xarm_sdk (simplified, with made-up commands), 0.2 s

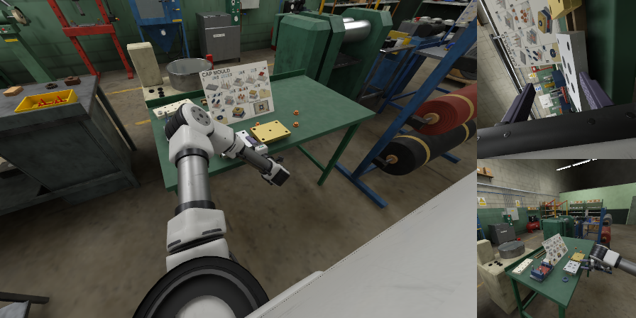R 742 -327 79, 99 1 -16, -16 0 -99, 70. Base. Head -26 47. Camera 242 -35 606, 62 -30 -73, -43 -90 0
arm.set_servo_cartesian([741.8, -327.3, 79.0, -99.2, 0.1, -89.4])
arm.set_gripper_position(540)
base.move(0.0, 0.0, 0.0)
head.move(-25.7, 46.9)

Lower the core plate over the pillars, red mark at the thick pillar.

arm.set_servo_cartesian([751.4, -327.0, 57.8, -99.4, -0.3, -89.9])
